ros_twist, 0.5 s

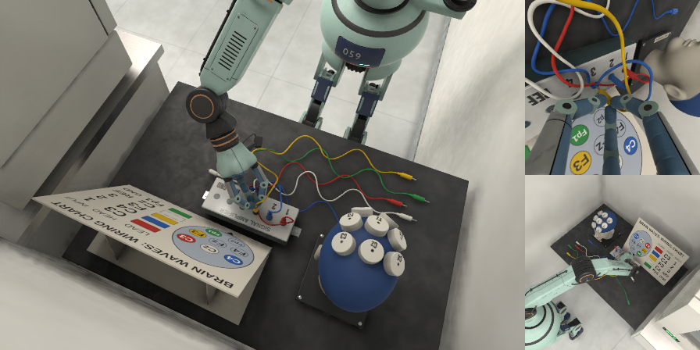R 656 -93 99, 44 59 -68, 42 54 73, 6, tips 0 -18 146, 8 0 144, -7 1 144. Base. Camera 897 37 839, -39 -17 -91, -39 92 -1

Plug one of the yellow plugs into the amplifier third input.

twist: {linear: {x: -0.001, y: 0.000, z: -0.019}, angular: {x: 0.00, y: 0.00, z: 0.00}}
gripper: {position: 0.002}
thumb: {thumb_x: 0.000, thumb_y: 0.000, thumb_z: 0.000}
index: {index_x: 0.000, index_y: 0.000, index_z: 0.000}
middle: {middle_x: 0.000, middle_y: 0.000, middle_z: 0.000}
cmd_vel: {linear: {x: 0.000, y: 0.000}, angular: {z: 0.000}}
